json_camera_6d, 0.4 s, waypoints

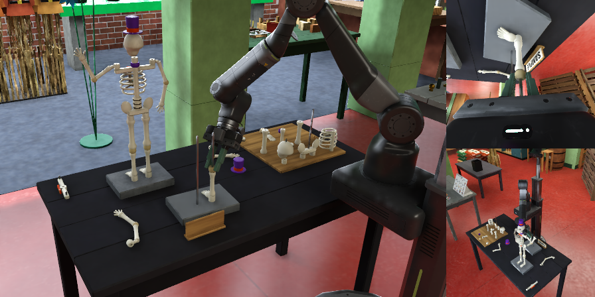R -32 55 1386, -34 94 -11, 85 25 -46, 21. Base. Camera 814, 3 -90 -44
{"arm": {"position": [-0.032, 0.055, 1.386], "rotation": [0.401, 0.252, 0.881, 0.852, 0.249, -0.460], "gripper": 0.021}, "base": [0.000, 0.000, 0.000]}

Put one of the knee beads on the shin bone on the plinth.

{"arm": {"position": [-0.029, 0.048, 1.388], "rotation": [0.400, 0.252, 0.881, 0.852, 0.250, -0.459], "gripper": 0.037}, "base": [0.000, 0.000, 0.000]}
